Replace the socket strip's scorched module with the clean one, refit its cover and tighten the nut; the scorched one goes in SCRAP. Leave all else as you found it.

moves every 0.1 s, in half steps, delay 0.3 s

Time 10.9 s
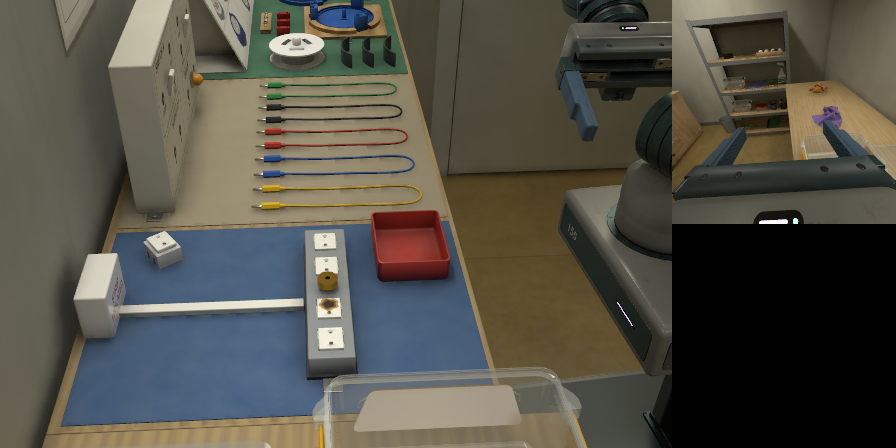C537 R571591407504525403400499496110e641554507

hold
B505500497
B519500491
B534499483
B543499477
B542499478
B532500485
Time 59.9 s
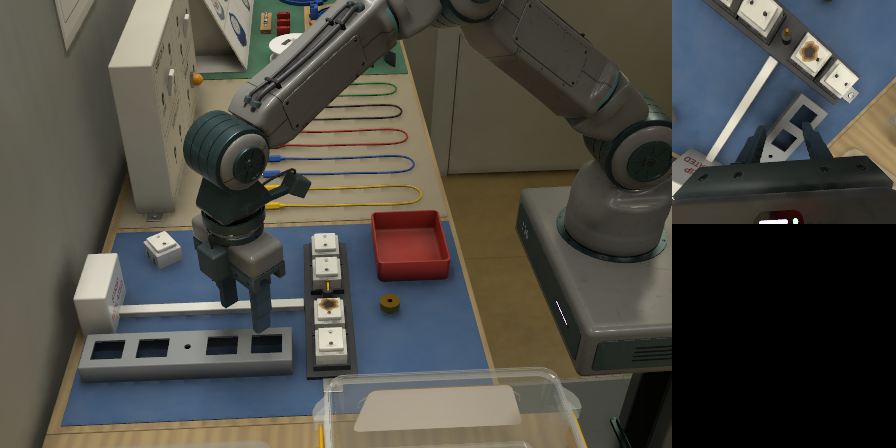C537 R472665427500600500576500436052e534583484

R548534517500456498500
R524546509500482498500
R510542502500494500500
R502528500
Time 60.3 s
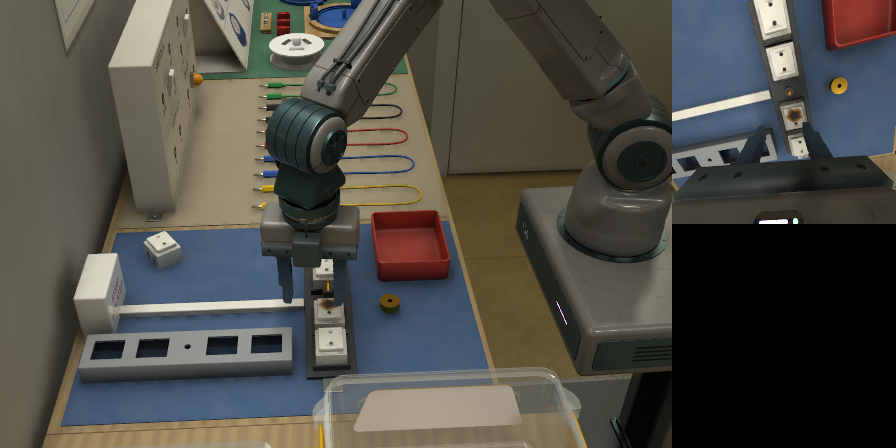C537 R492666434500600500600500497052e543573496

R500514500
R500506500500502498460
R500502500500502498460
R500500500500500500460
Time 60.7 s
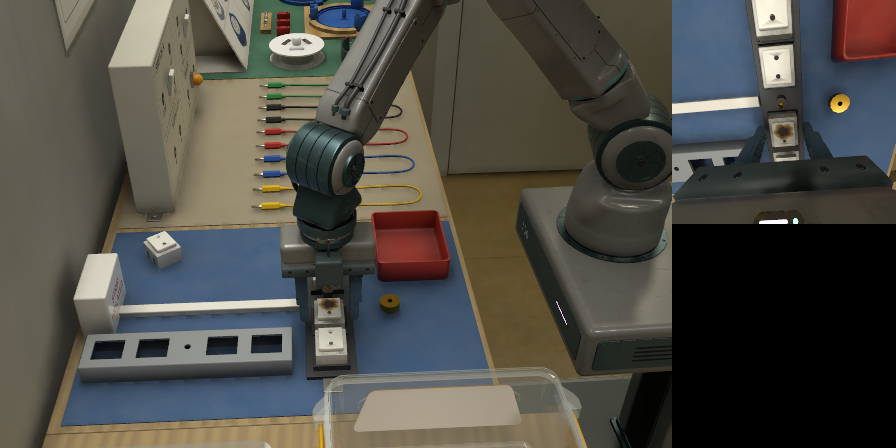C537 R495675435499600500600500506052e542574496

R500500500500500500490
R500500500500500500490
R500500500500500500490
hold
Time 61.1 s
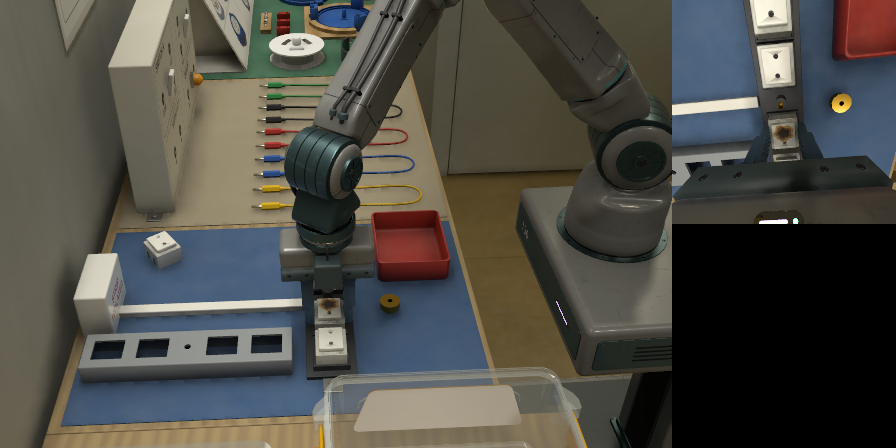C537 R495675435500600500600500505037e541575496

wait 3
R500492502
R500480502
R500460500
R500446502
R508444512
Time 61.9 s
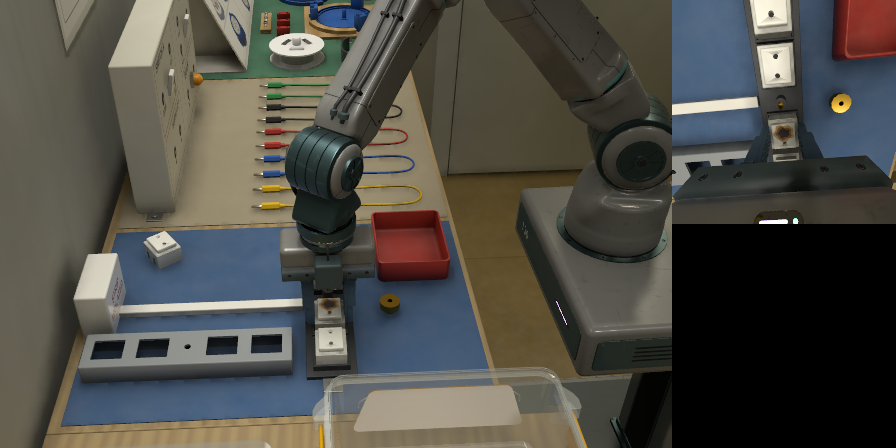C537 R495674435500600500600500505037e542574496

R519452526
R539470549
R552488569
R562498581498500500500
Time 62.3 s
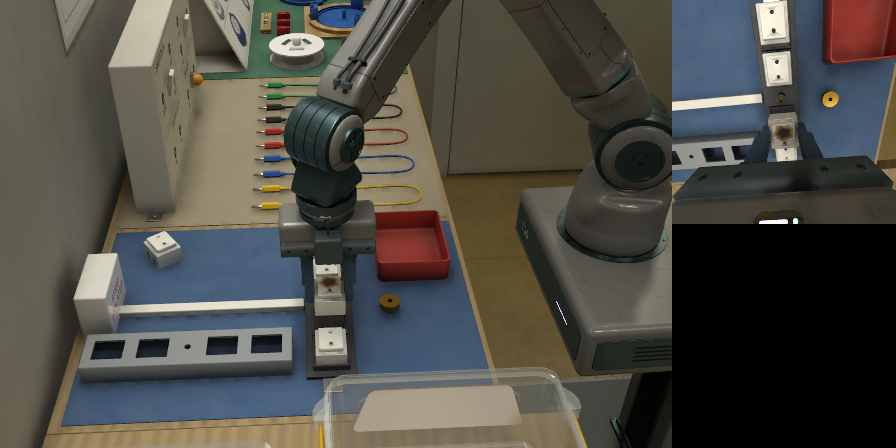C537 R495665436500600500600500505037e546571497

R568498586e591458530
R570496588
R566498586
R558502575
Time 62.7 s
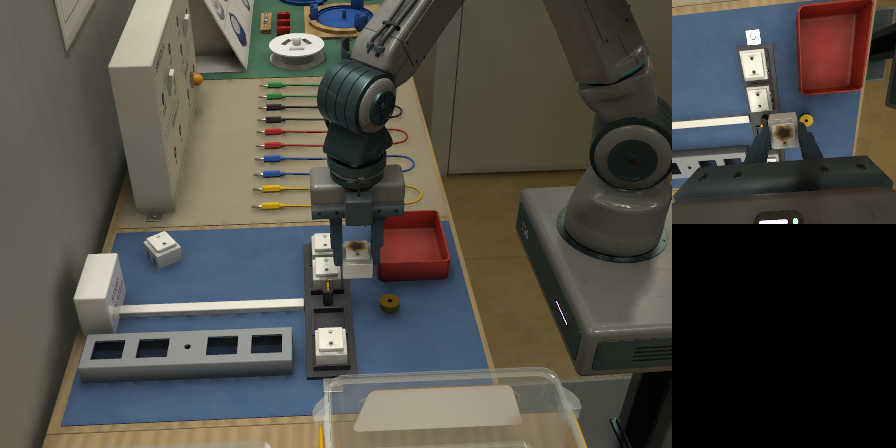C537 R507662451499600500600501505037e566560505

R549508561
R531514539
R516516518
R504512508
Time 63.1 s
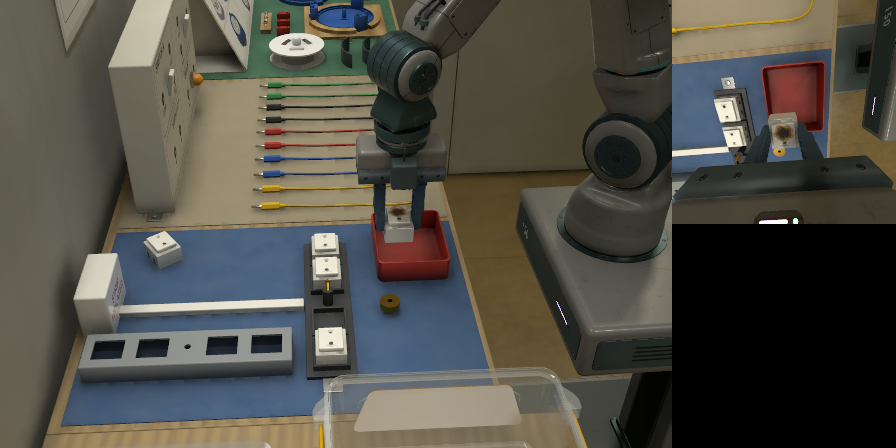C537 R519662467499600500600501505037e582554503

hold
hold
hold
R500508500
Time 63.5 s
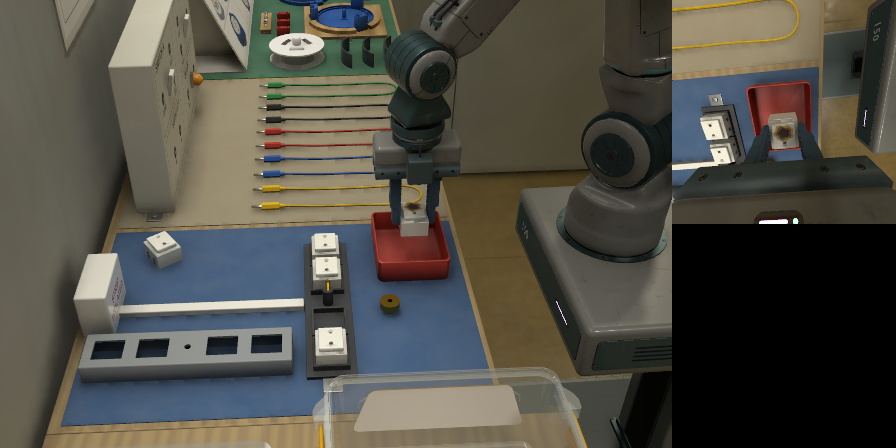C537 R524665473500600500600500505037e587553501

R500518500
R500534500
R500542500
R500540500
R500528498
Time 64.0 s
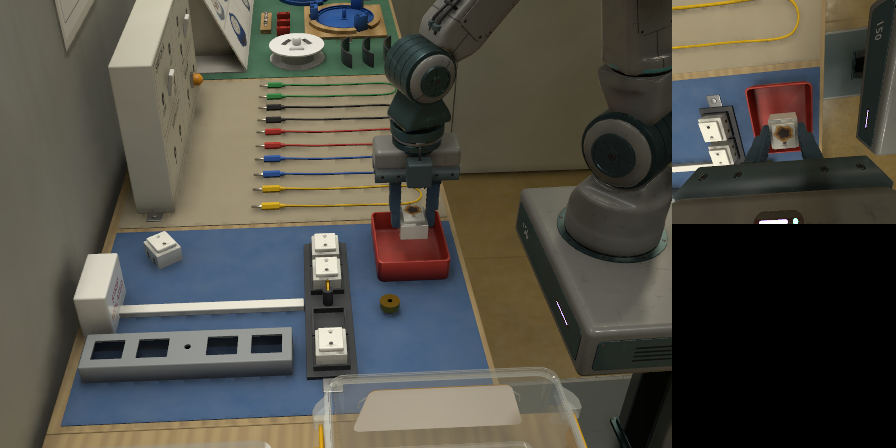C537 R523667473500600500600500505037e583554504

R500518500
R500512500
R500508500
R500502500
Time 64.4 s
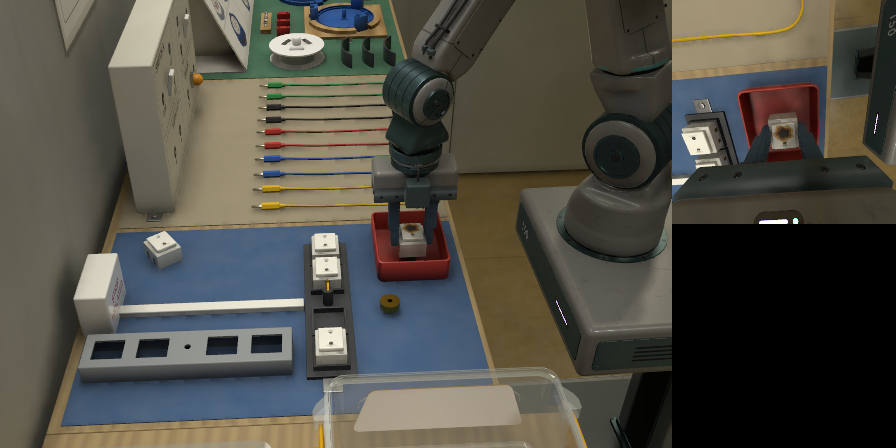C537 R523675472500600500600500505037e577556507

hold
hold
R500500500500500500515
hold
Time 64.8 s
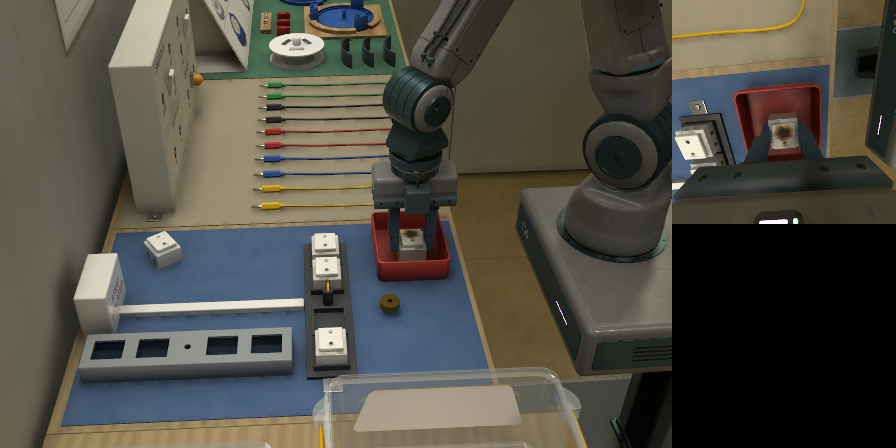C537 R523676472500600500600500505037e576556507

hold
hold
R500498500
R500488500
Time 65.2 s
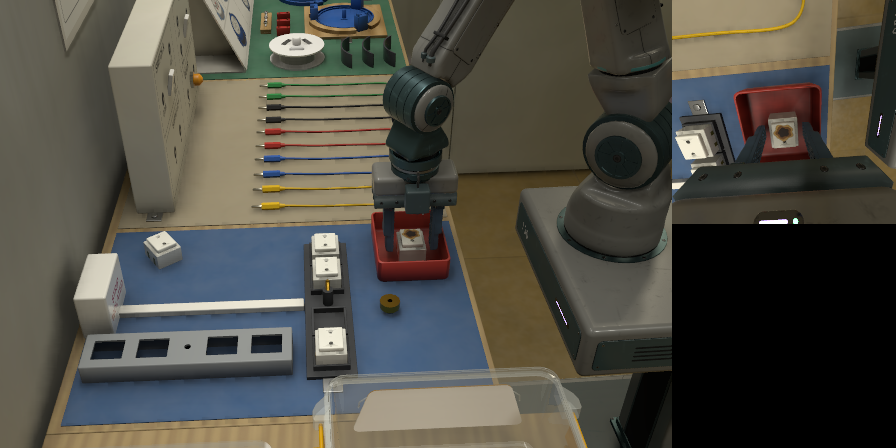C537 R523676472500600500600500505052e576556507

R498474500500502500500
R494456500500508500500
R486446502500520500506
R462456501500538500500
R436476501500556498500
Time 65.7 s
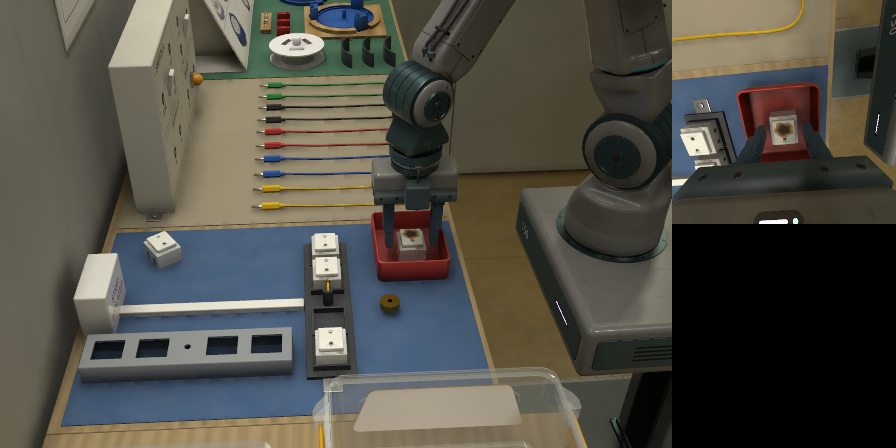C537 R523674472500600500600500504052e578555506

R410494502500572498500
R398500502502584500500
R392502500502588500500e410538516
R390502500502588500500
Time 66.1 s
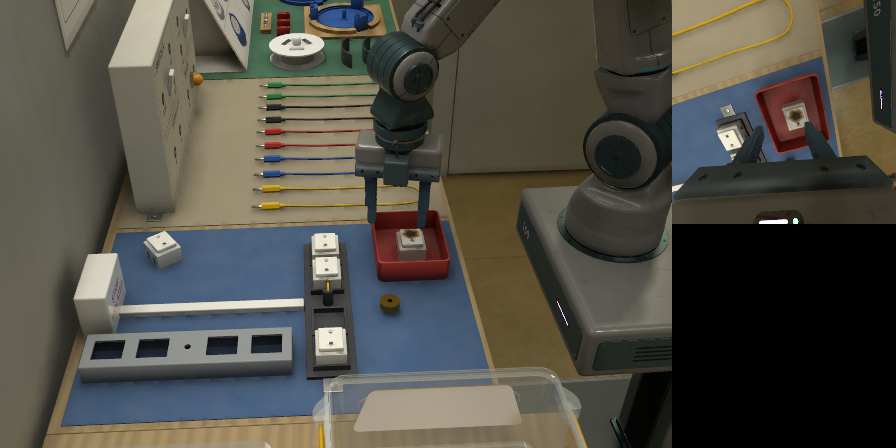C537 R513665472500600500596500472058e574557507

R390504502502588500500
R392502500502588502500
R392502502502588502500
R392502502502590502500
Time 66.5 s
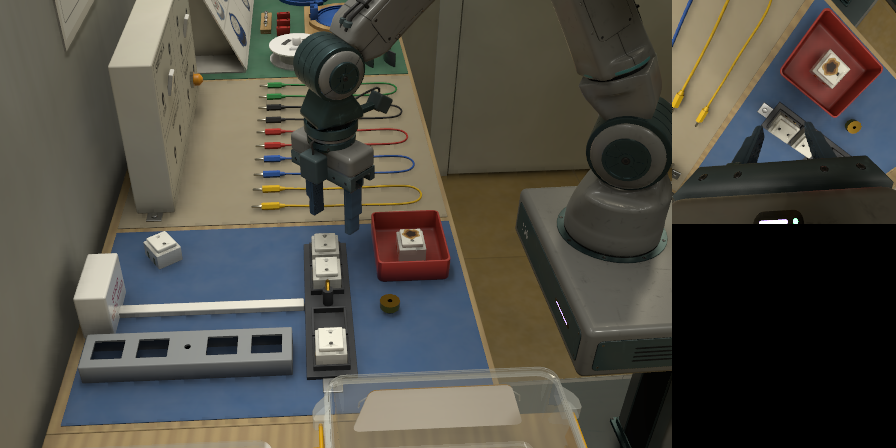C537 R493664472501600500566499425058e560563509

R392502500502590502500
R392502500502588502500e429562474
R392502502500588502500
R392502502500586502500
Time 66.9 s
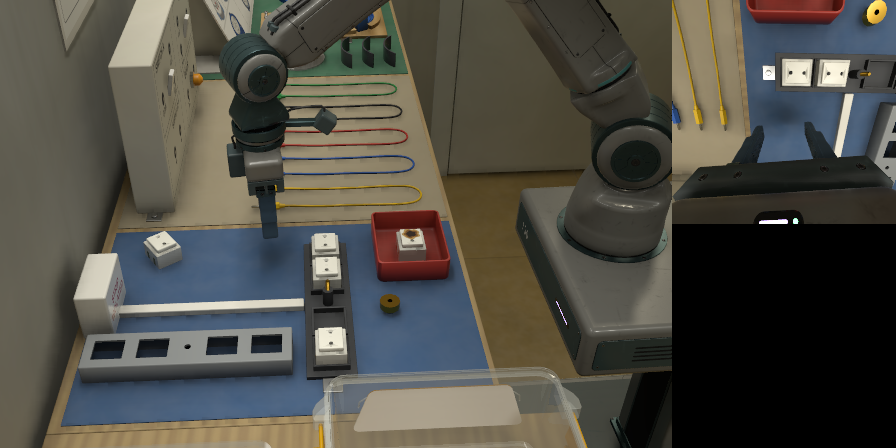C537 R470665473501600500507500400058e544573504

R404502498502576502500
R422504498502564502500
R450506501500544502500
R474510501500524502500
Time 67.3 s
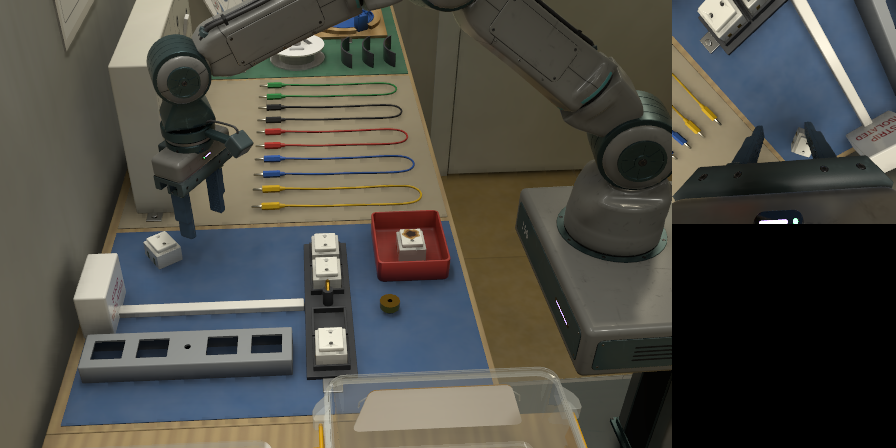C537 R447665473501600500446500416058e528588497

R490508500
R496504500500502502500
R500500500
hold
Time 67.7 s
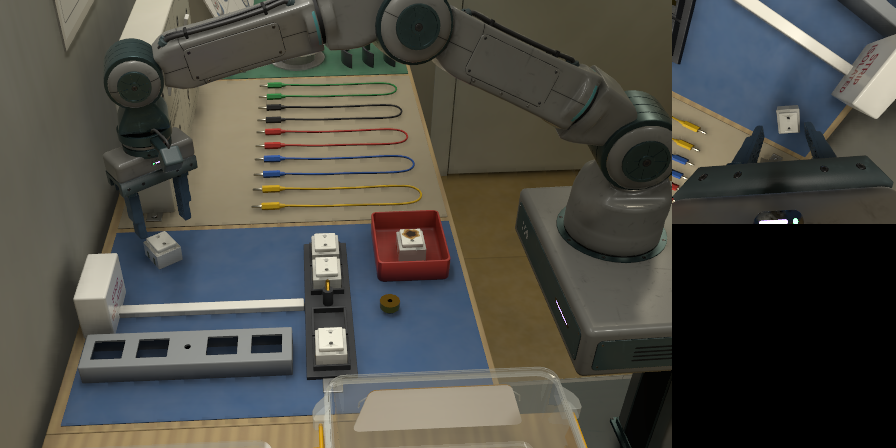C537 R435666473501600500421500439058e520601492

R500500500
hold
R500502500
R500506498
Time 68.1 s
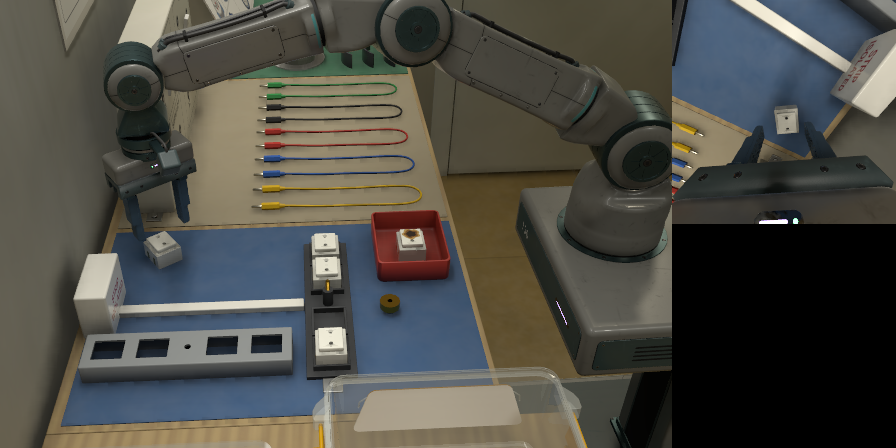C537 R435667472500600500420500440058e520601492

R498516496
R496530496500498500500
R496540496
R498536498
R500526500
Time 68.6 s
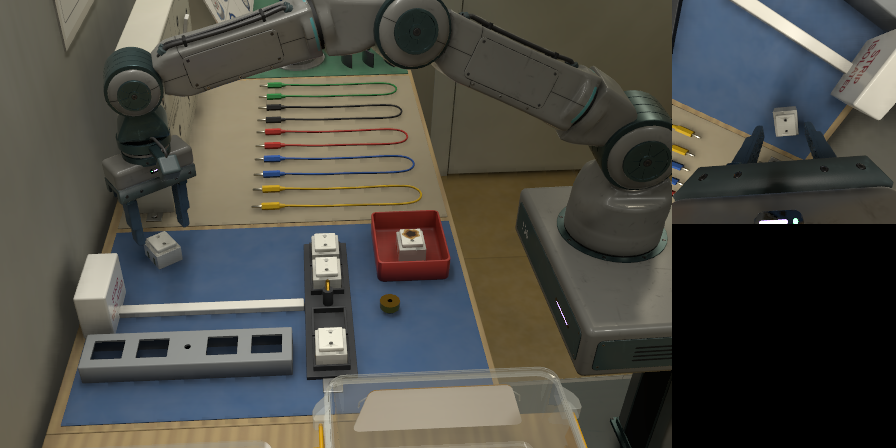C537 R434670472500600500420500440058e519602491

R500516500
R500508500
R500504500
R500500500500500500460
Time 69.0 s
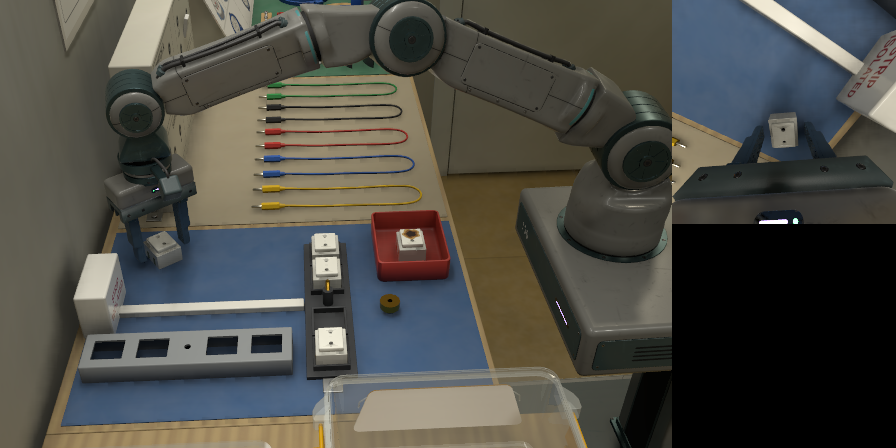C537 R434676471500600500421500439058e518604491

R500500500500500500460
R500500500500500500460
R500500500500500500490
R500500500500500500490
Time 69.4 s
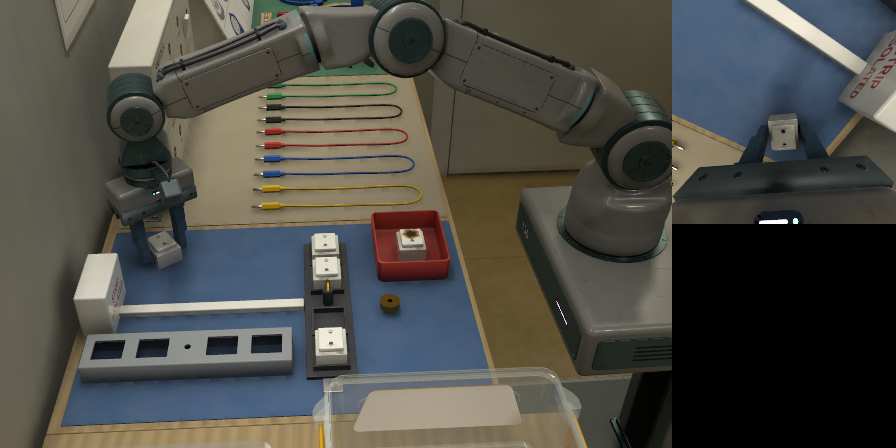C537 R434676471500600500420500439037e518604491

R500500500500500500490
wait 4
R500488500
R500474500500496500500
R502452498500478500500
R508438494500458500500
R526442487500442500500
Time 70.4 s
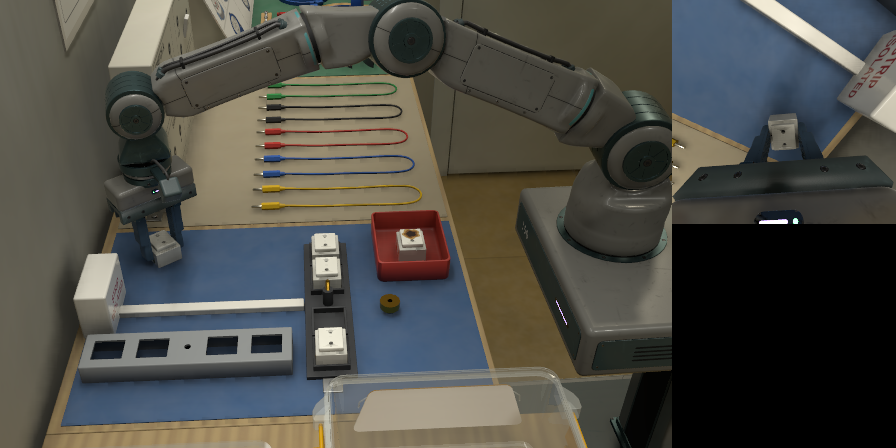C537 R434675471500600500421500439037e518604491

R545458475500432498500
R565478459498418498500e540440517
R579492450498408498500e546436521
R587498450498402498500e548440519
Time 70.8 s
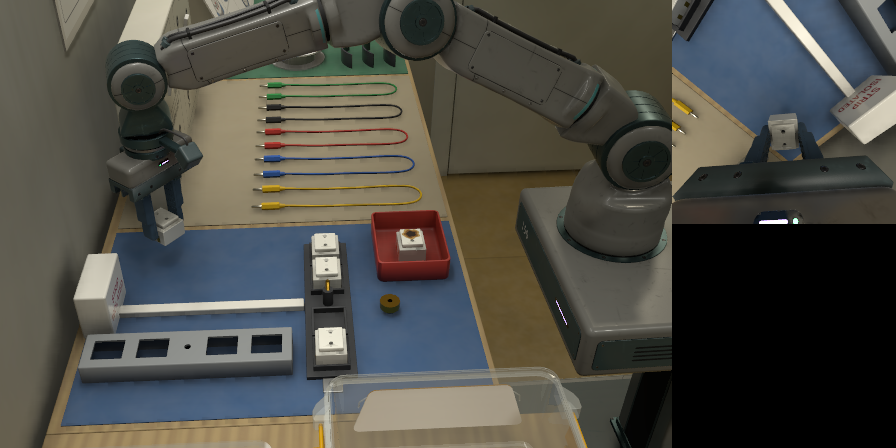C537 R439663468500600500451500413037e523596492

R589498448498402498500e546448515
R587498448500402500500e542456513
R587498446498402500500
R587498446498402498500
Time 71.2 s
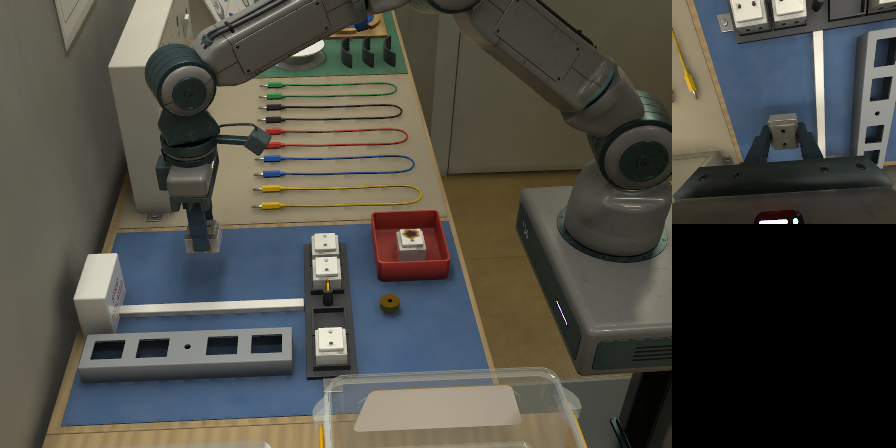C537 R455662459500600500510500400037e530585495

R587498448500402498500
R587498448500402498500
R585498448498402498500
R577504454498412498500e514488510
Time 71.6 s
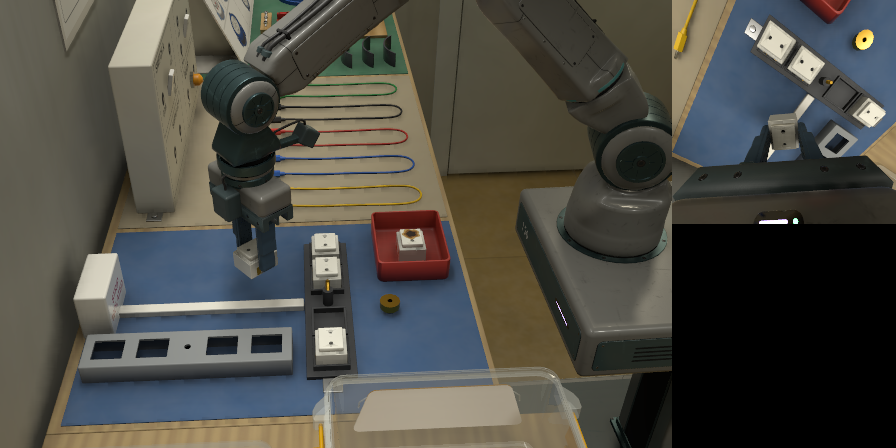C537 R473662448500600500573500432037e539577498

R565512461498428500500e504496508
R541530475500458500500
R522546487500484500500
R508544494
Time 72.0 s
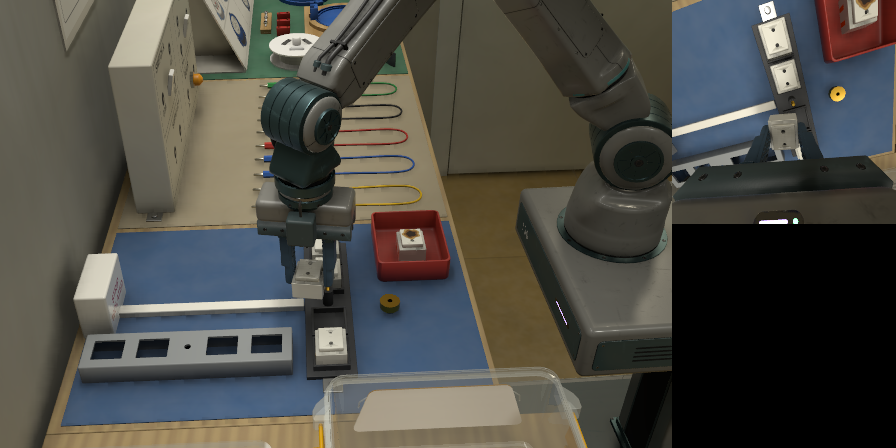C537 R491663438500600500600500493037e544573499

R502530500
R500514500
R500506500
R500502500
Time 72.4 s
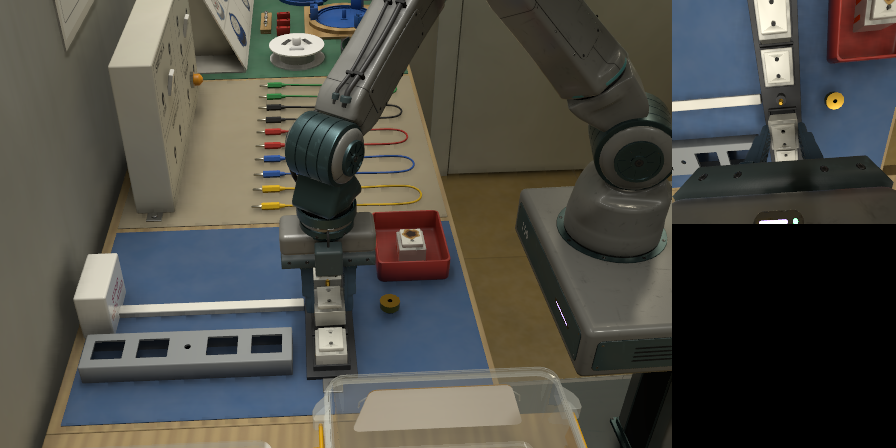C537 R495671435500600500600500506037e542574498

hold
hold
hold
R500502500
R500506502
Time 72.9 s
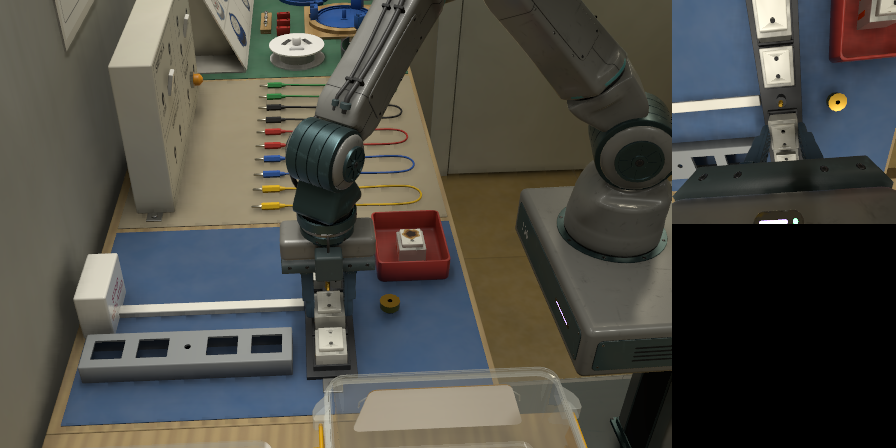C537 R495673435500600500600500505037e541575498

R500510502
R500512500
R502512500
R502510500
R500506500
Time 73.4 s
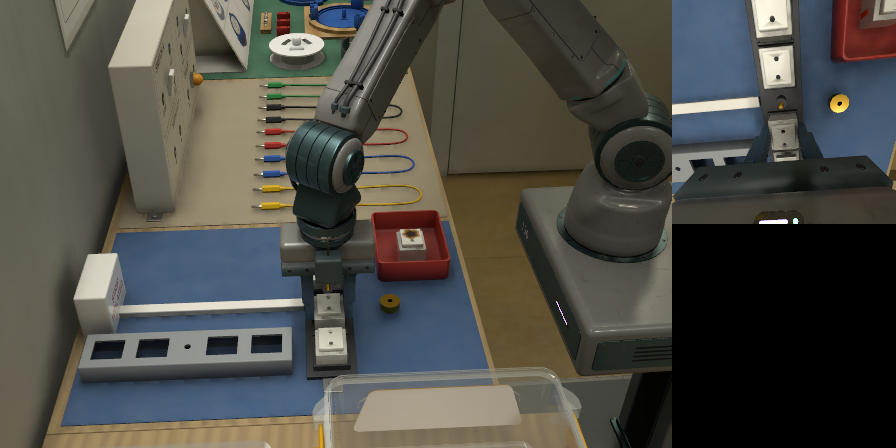C537 R495674435500600500600500505037e541575498

hold
hold
R500502500500500498513
hold
hold
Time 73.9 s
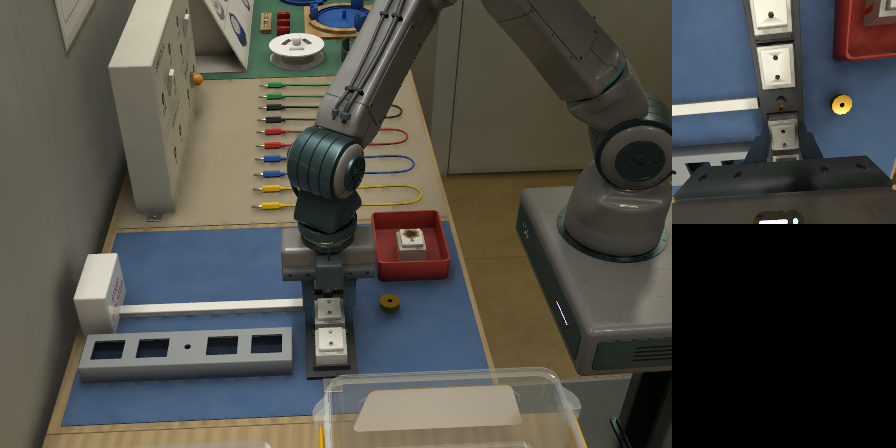C537 R495676435499600500600501505037e540576498

hold
R500492500
R500482500
R498464500500508500500
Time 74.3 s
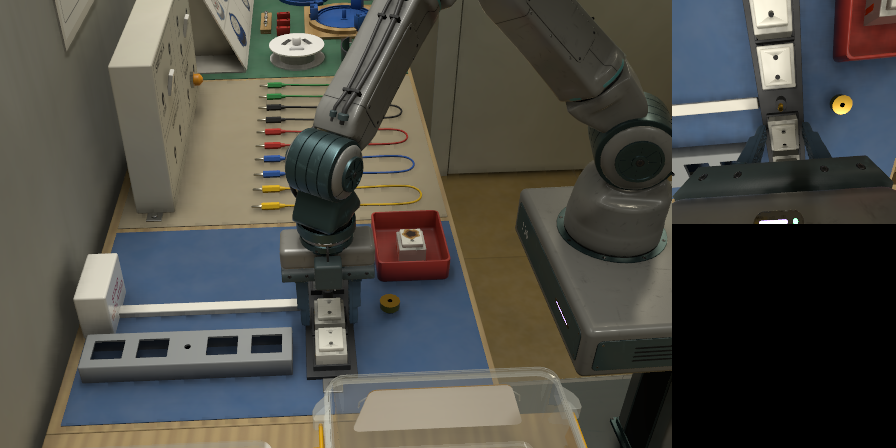C537 R495676435500600500600500505050e540576498

R492450498500522500500
R472454489500540500526
R446472481502560500500
R423492472502578500500
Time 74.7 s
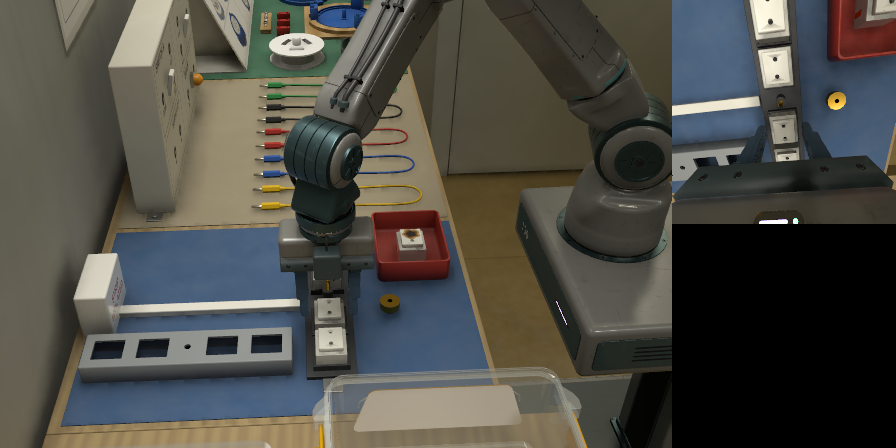C537 R495671435500600500600500501050e541575498

R407500468502594500500e453548449
R399502466500602502500e449558443
R395504464502604502500e449568435
R401502464502600502500
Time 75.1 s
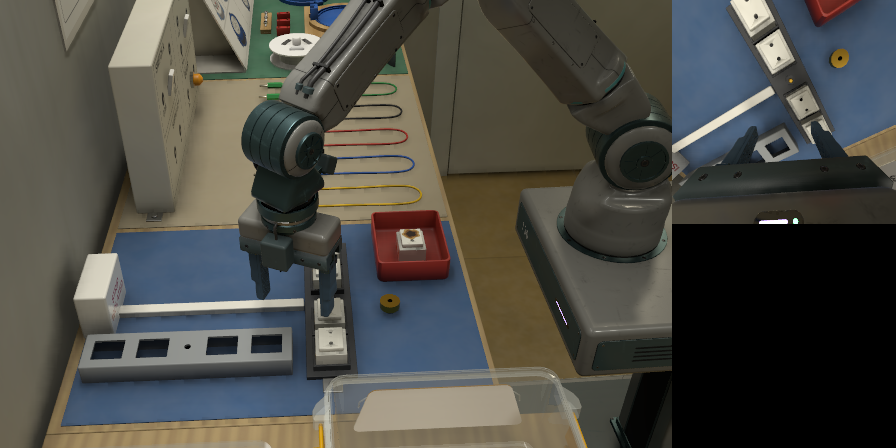C537 R479665429501600500584500446076e537579489

R409504466502592502500
R429506474500572502500
R454510483500546502500
R476508493500522502500
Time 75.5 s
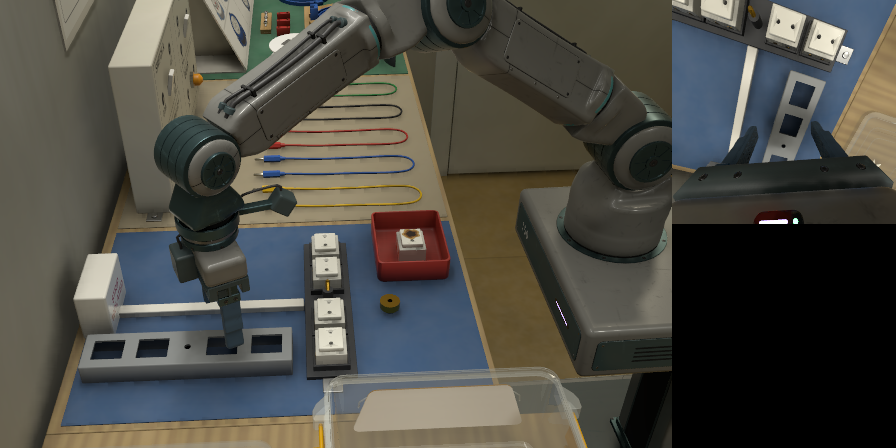C537 R461665423501600500535500406076e529590478

R490506498500508502500
hold
hold
hold
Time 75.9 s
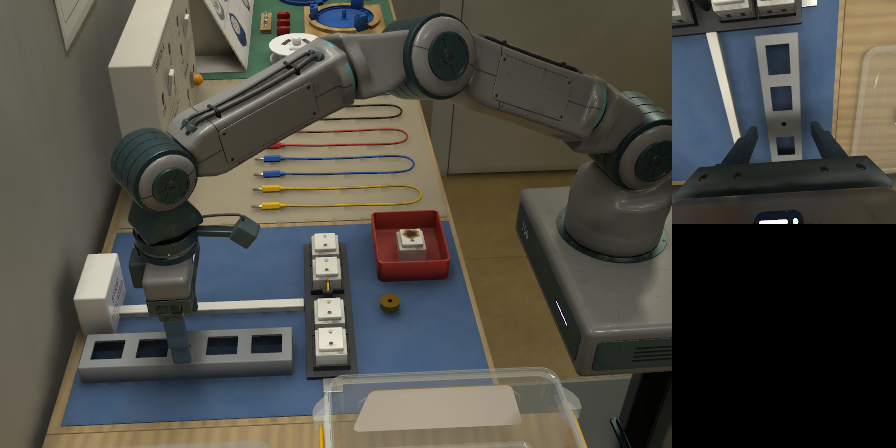C537 R452667420500600500505500400076e524602469

R500512500
R500526500
R500538502
R500542502
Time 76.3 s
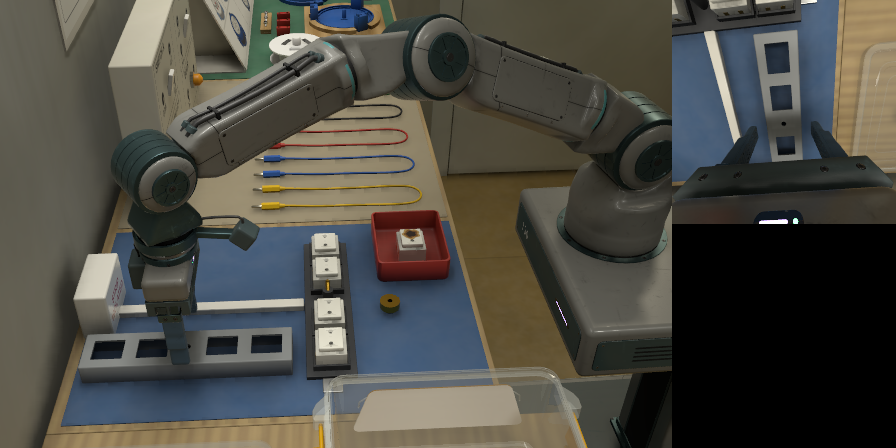C537 R452667420500600500505500400076e524602469

R500532500
R502518500
hold
hold
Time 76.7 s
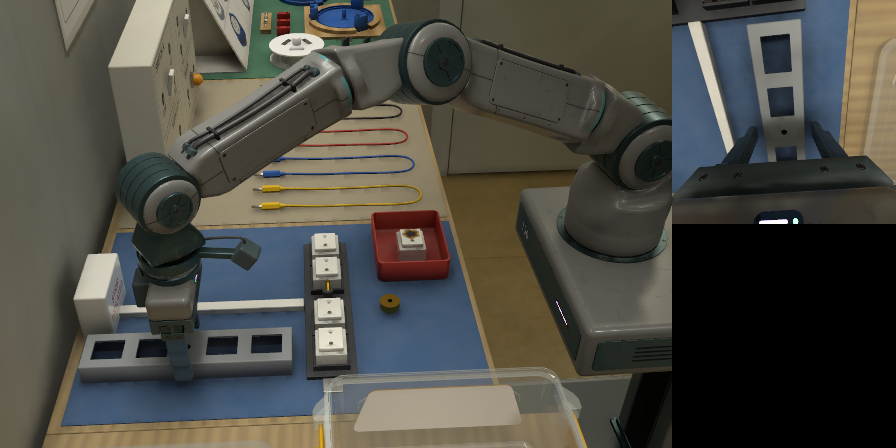C537 R452675420500600500505500400076e523604469

hold
R500500500500500500460
R500500500500500500460
R500500500500500500460
R500500500500500500490
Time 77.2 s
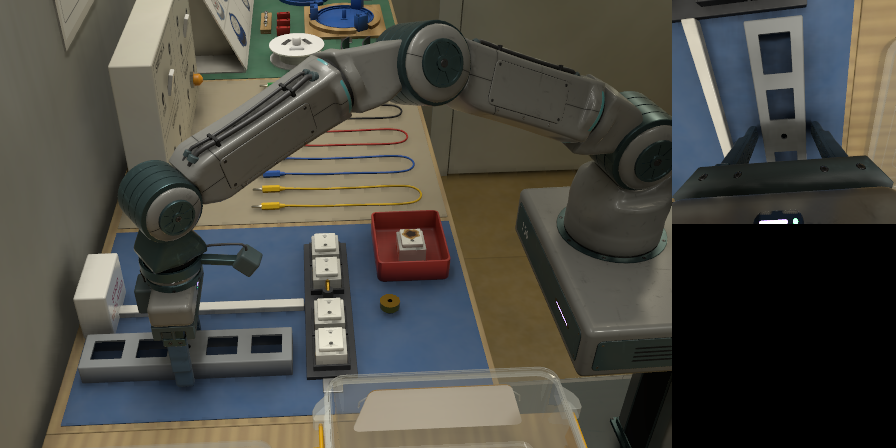C537 R452676420500600500505500400076e522604470

R500500500500500500490
R500500500500500500490
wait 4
R500488500
R500474500
R500450500
R502432502500498500500
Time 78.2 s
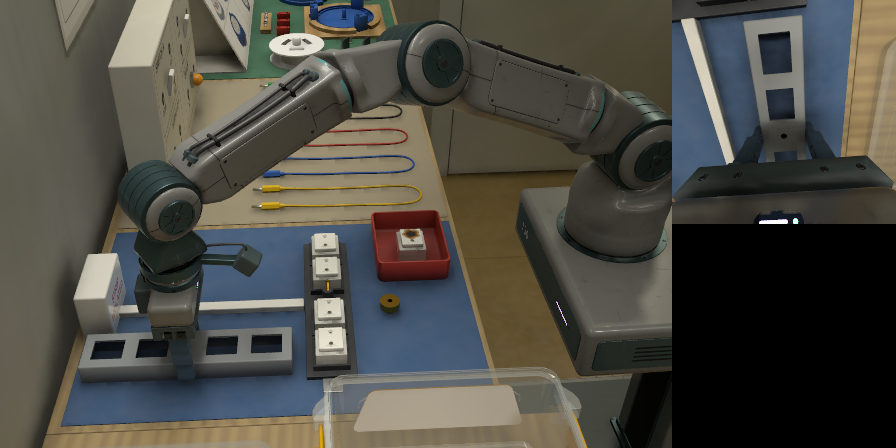C537 R452676420500600500505500400056e522604470

R514430508500486500500
R528440519500470500500
R549462531500444498500
R569480542498422498500e536426571
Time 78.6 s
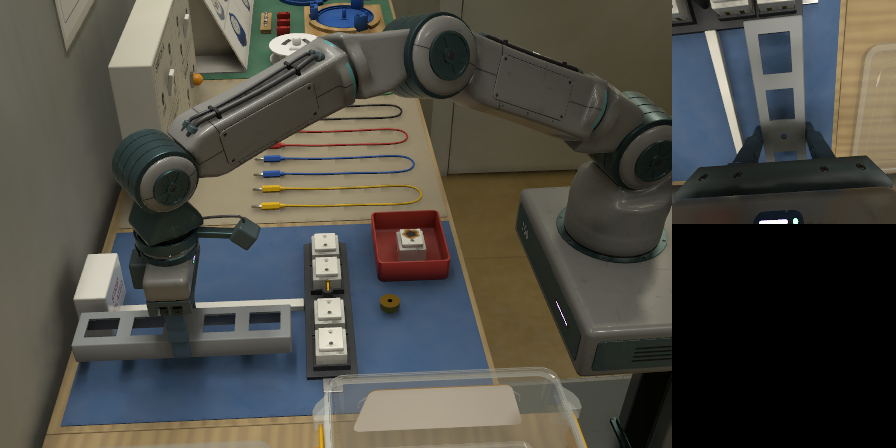C537 R452665420500600500507500400056e524602469

R581492550498410498500e542426581
R585494554500406498500e546432579
R587498552500404498500
R587498552498404498500
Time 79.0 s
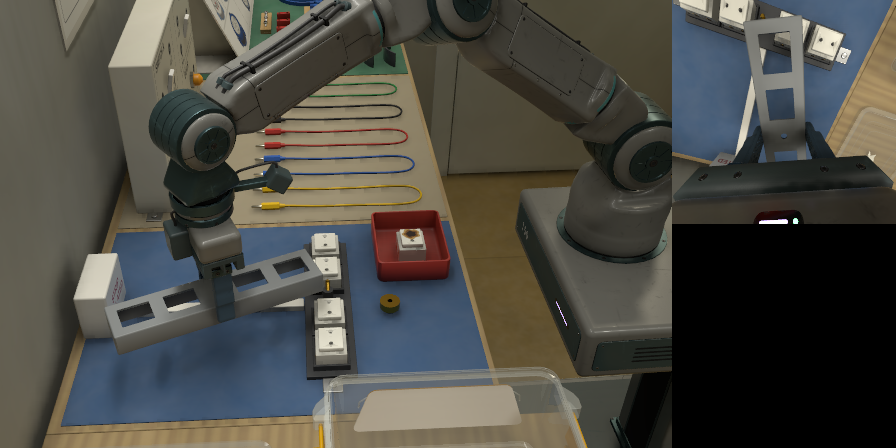C537 R464659427500600500550500413056e530588479

R585498552498406498500
R579502548500414498500
R561520535500436498500
R541540525500462498500
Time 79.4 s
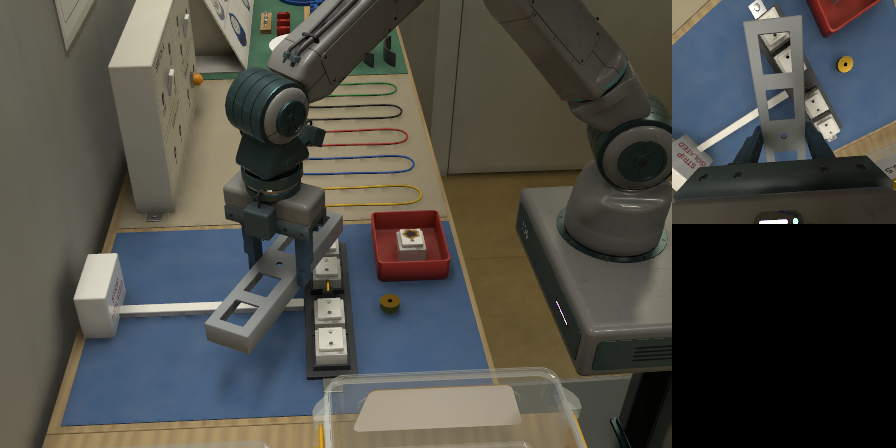C537 R482659438500600500594500467056e541575495

R522556512500482500500
R508560504
R502544500500502500500
R500526500500506500500e486512504
